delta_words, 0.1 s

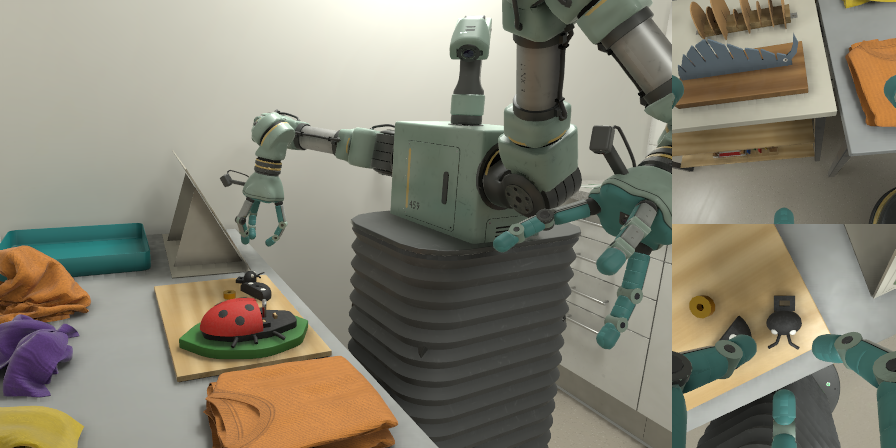R -173 323 1177, -16 99 -3, 59 13 80, 46, tips 0 -31 147, 27 16 147, -27 16 147. L 242 174 507, -71 62 -35, -60 -26 75, 142, tips 0 82 147, 71 -41 147, -71 -41 147. Base. Camera 444, 1 24 97, 100 -3 0

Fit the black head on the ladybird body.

R left 8 down 39 near 2 tipaway 2 tipright 1 close 1t500499500i500499500m500500501 B500500500
